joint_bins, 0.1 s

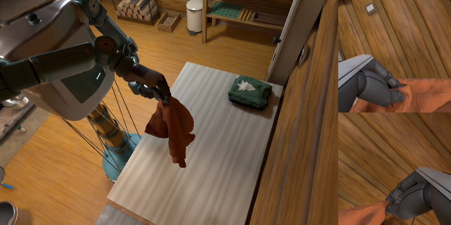R joints 129 18 -118 96 61 -65 94, 580 -75 674, 41 -4 -91, 91 -9 41, 0, tips 15 38 125, 22 51 126, 6 53 126. L joints 13 20 -51 100 104 41 24, 490 46 445, 65 -70 28, -76 -63 18, 0, tips 15 -38 125, 21 -49 125, 4 -45 125. Torso joints 592. Base. Camera 834 -414 1223, -33 45 -83, 89 44 -11

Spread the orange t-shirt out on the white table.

126 130 127 132 123 129 131 0 128 128 128 128 128 128 128 128 128 128 131 129 133 130 131 112 0 128 128 128 128 128 128 128 128 128 128 128 128 128
